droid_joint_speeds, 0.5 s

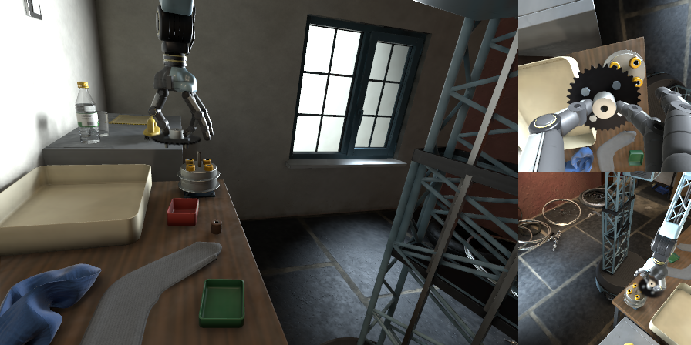R joints 42 67 -25 90 45 33 115, 426 -609 219, 0 0 -100, -89 45 0, 33, tips 0 -30 175, 30 94 176, 0 27 177, -30 95 176. Torso joints 867. Base. Camera 589 202 400, -46 -81 -35, -88 46 8

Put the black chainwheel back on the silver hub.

[0.20, 0.02, 0.09, 0.10, 0.05, -0.15, -0.25, 0.88, 0.000, 0.000, 0.000, 0.000, 0.000, 0.000, 0.000, 0.000, 0.000, 0.000, 0.000, 0.000, 0.000, 0.000, 0.000, 0.000]
